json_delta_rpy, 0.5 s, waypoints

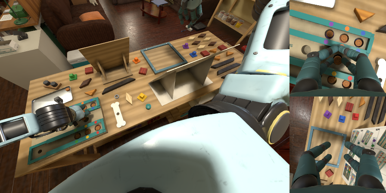R 544 -531 291, 6 -34 -94, -98 -17 0, 32, tips 19 -24 131, 19 24 131, -19 24 131, -19 -24 131. L 410 191 70, 42 9 -90, 20 -98 -1, 0, tips 19 7 128, 19 -6 127, -19 -17 131, -19 17 131. Base. Camera 112 -32 557, 42 -23 -88, -47 -88 0

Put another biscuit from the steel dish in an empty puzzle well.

{"right": {"position": {"x": -0.3, "y": 0.1, "z": 0.2}, "thumb": {"thumb_x": 0.0, "thumb_y": -0.5, "thumb_z": -0.2}, "index": {"index_x": 0.0, "index_y": 0.3, "index_z": 0.1}, "middle": {"middle_x": 0.0, "middle_y": 0.3, "middle_z": 0.1}, "ring": {"ring_x": 0.0, "ring_y": -0.3, "ring_z": 0.1}}, "left": {"position": {"x": -1.2, "y": 0.0, "z": -1.1}, "rotation": {"roll": -0.1, "pitch": 0.2, "yaw": -0.1}, "thumb": {"thumb_x": 0.0, "thumb_y": -0.6, "thumb_z": -0.1}, "index": {"index_x": 0.0, "index_y": 1.3, "index_z": -0.3}, "middle": {"middle_x": 0.0, "middle_y": 12.3, "middle_z": -4.4}, "ring": {"ring_x": 0.0, "ring_y": -12.2, "ring_z": -4.3}}, "base": {"forward": 0.0, "left": -0.1, "turn_left": 0.0}}
